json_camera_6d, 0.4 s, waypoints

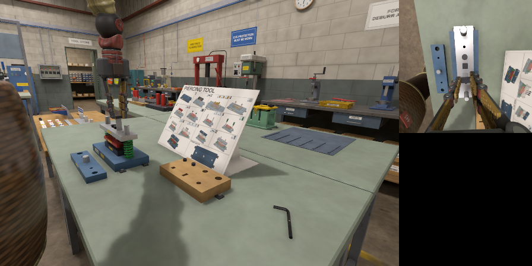R -290 -73 710, -2 96 27, 76 -16 63, 23. Base. Camera 1178, 2 -96 -26
{"arm": {"position": [-0.290, -0.073, 0.710], "rotation": [-0.653, -0.214, 0.726, 0.757, -0.163, 0.633], "gripper": 0.023}, "base": [0.000, 0.000, 0.000]}

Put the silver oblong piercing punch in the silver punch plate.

{"arm": {"position": [-0.290, -0.067, 0.712], "rotation": [-0.653, -0.214, 0.726, 0.757, -0.163, 0.633], "gripper": 0.012}, "base": [0.000, 0.000, 0.000]}
